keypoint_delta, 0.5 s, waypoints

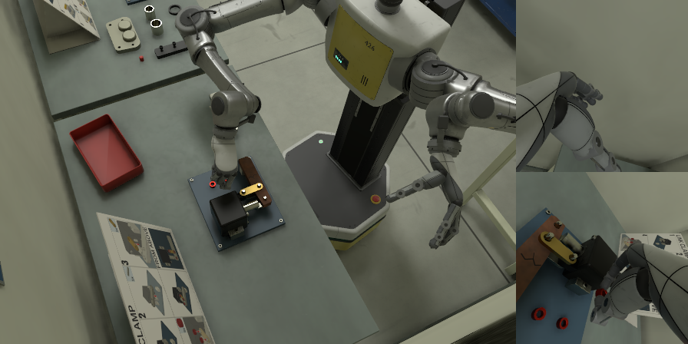R -83 1172 625, -34 93 -9, 25 0 -97, 3, tips 18 39 122, 18 68 122, 7 49 68, -11 46 60. L 338 840 361, -71 45 -55, -66 -15 73, 104, tips 9 10 133, 25 -112 135, 6 -113 135, -11 -113 131. Base. Camera 1282, 2 87 49, 100 -3 0

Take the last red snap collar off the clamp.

R440571523503500480507500491t504526488i505476487m500499500r500500500 L500500500500501500500500500 B500500500
